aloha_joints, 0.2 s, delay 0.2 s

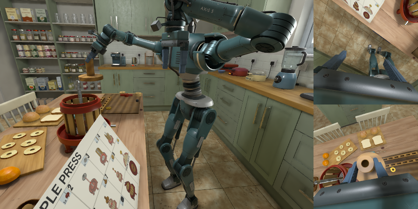R joints 108 40 -96 98 -116 87 -100, 588 -228 410, 59 -26 -76, -39 -92 1, 45. L joints 126 73 -97 122 114 -107 52, 329 306 420, 0 0 -100, 0 -100 0, 110. Torso joints 463. Base. Camera 637 800 490, -41 -84 -35, -90 44 2
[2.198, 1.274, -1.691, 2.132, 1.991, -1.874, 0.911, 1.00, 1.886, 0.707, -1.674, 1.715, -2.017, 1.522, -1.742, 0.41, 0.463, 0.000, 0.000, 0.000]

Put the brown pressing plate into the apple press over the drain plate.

[2.196, 1.278, -1.693, 2.137, 1.988, -1.870, 0.911, 1.00, 1.928, 0.423, -1.612, 1.446, -1.923, 1.435, -1.962, 0.32, 0.465, 0.000, 0.000, 0.000]
